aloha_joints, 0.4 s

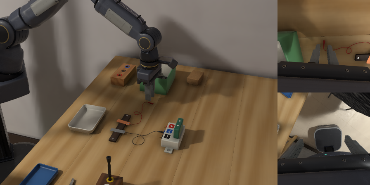R joints -41 37 -2 72 -14 85 43, 443 44 274, 0 0 -100, 0 -100 0, 110. L joints 54 39 6 66 -19 59 0, 388 648 35, 2 2 -100, 69 -73 0, 18. Torso joints 457. Camera 1391 233 724, -80 29 -53, 35 94 0
[0.949, 0.686, 0.096, 1.146, -0.325, 1.028, 0.001, 0.16, -0.716, 0.644, -0.028, 1.250, -0.251, 1.478, 0.743, 1.00, 0.457]

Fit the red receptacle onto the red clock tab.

[0.956, 0.708, 0.092, 1.171, -0.331, 0.973, -0.007, 0.16, -0.716, 0.644, -0.028, 1.250, -0.251, 1.479, 0.743, 1.00, 0.457]
